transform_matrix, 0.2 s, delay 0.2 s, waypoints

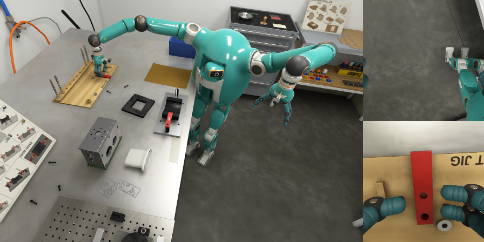R 495 -612 937, 0 -1 -100, 87 50 0, 35, tips 0 -27 129, 12 25 130, -12 25 130. L 352 435 1193, 1 1 -100, 0 -100 -1, 126, tips 0 75 145, 12 -74 147, -12 -74 147. Base. Camera 1105 482 1804, -55 -37 -75, -62 78 8
right matrix: -0.501 0.866 -0.002 0.495 0.866 0.501 -0.006 -0.612 -0.004 -0.004 -1.000 0.937; gripper: 0.035; thumb: 0.000 -0.027 0.129; index: 0.012 0.025 0.130; middle: -0.012 0.025 0.130
left matrix: 1.000 0.001 0.005 0.352 0.001 -1.000 0.005 0.435 0.005 -0.005 -1.000 1.193; gripper: 0.126; thumb: 0.000 0.075 0.145; index: 0.012 -0.074 0.147; middle: -0.012 -0.074 0.147
base: 0.000 0.000 0.000

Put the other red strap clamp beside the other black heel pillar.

right matrix: -0.501 0.865 -0.002 0.494 0.865 0.501 -0.006 -0.611 -0.004 -0.005 -1.000 0.917; gripper: 0.036; index: 0.012 0.027 0.131; middle: -0.012 0.026 0.130
left matrix: 1.000 0.001 0.005 0.351 0.001 -1.000 0.005 0.436 0.005 -0.005 -1.000 1.194
base: 0.001 0.000 0.000
